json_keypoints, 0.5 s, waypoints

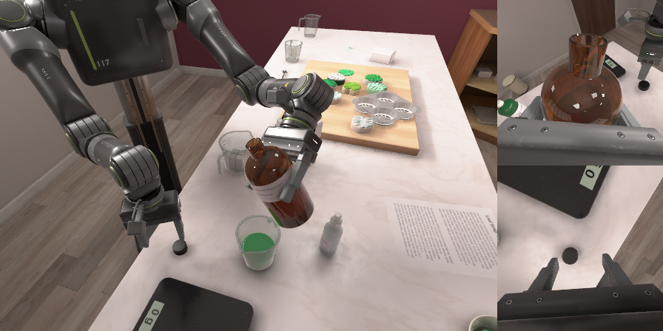R 652 -68 79, 6 -1 -100, -27 -96 -1, 69. L 763 141 240, 43 -73 -53, -89 -25 -38, 85. Camera 1058 -41 613, -67 32 -67, 46 89 -3
{"right": {"points": [645.2, -66.9, 198.5, 663.9, -24.5, 79.1, 640.2, -110.8, 78.3]}, "left": {"points": [710.6, 228.3, 303.5, 716.0, 127.7, 219.8, 809.6, 154.5, 259.6]}}

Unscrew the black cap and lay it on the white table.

{"right": {"points": [634.3, -153.6, 237.0, 691.5, -116.6, 128.6, 658.7, -199.4, 119.9]}, "left": {"points": [704.7, 214.1, 319.4, 709.6, 107.8, 246.3, 795.0, 149.5, 253.4]}}
